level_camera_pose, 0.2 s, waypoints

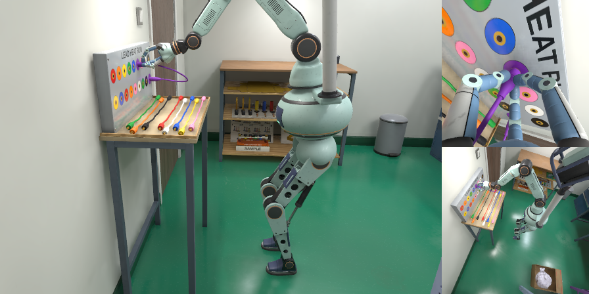R -351 197 1585, -92 39 4, -20 -56 80, 11, tips 0 -18 145, 4 2 142, -17 8 146. Base. Camera 1245, 1 36 93, 100 -1 0
R412549646408539504480444580011t500500500i500500500m500500500 B500500500

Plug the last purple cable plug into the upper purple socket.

R412549646408539504480444580009t500498500i501501500m499501500 B501500500
